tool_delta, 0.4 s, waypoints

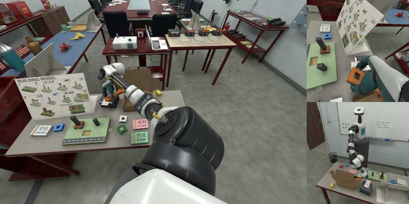R -302 582 560, 1 91 -41, -82 25 52, 45, tips 15 17 125, 23 77 126, 7 77 125, -10 43 56, -22 42 51. Base. Head -65 48. Camera 729, 0 75 67, 100 0 0

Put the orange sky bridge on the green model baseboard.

R545523513497497466485t503524494i499486497m499489496r499500500l501499500 B500500500
